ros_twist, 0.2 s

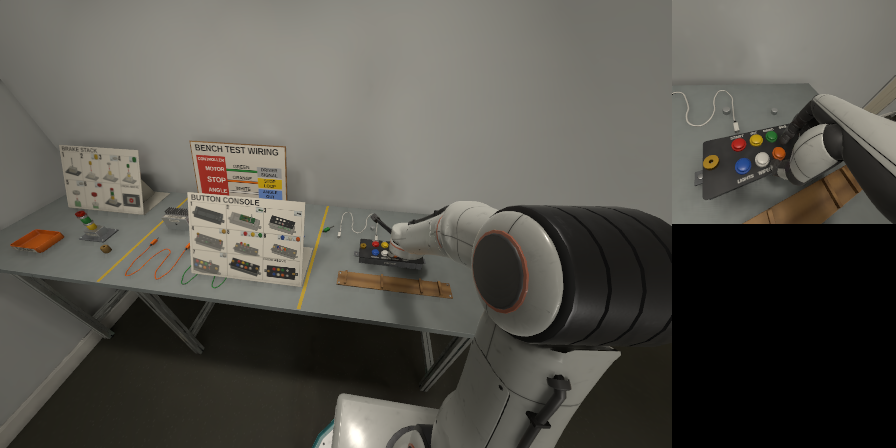R 645 29 928, 25 22 -94, 75 -66 5, 21, tips 20 36 177, 22 92 178, 9 64 89, -14 60 80, -32 59 72. Base. Head 8 41. Camera 25 168 1578, 75 11 -66, 14 -99 0

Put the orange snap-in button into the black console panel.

twist: {linear: {x: -0.022, y: 0.015, z: 0.044}, angular: {x: 0.00, y: 0.00, z: 0.00}}
gripper: {position: 0.020}
thumb: {thumb_x: 0.003, thumb_y: 0.008, thumb_z: 0.002}
index: {index_x: 0.000, index_y: 0.000, index_z: 0.000}
middle: {middle_x: 0.000, middle_y: -0.006, middle_z: 0.011}
ring: {ring_x: 0.001, ring_y: -0.002, ring_z: 0.008}
little: {little_x: 0.002, little_y: -0.003, little_z: 0.005}
cmd_vel: {linear: {x: 0.000, y: 0.000}, angular: {z: 0.00}}
head: {pan: 0.00, tilt: 0.00}
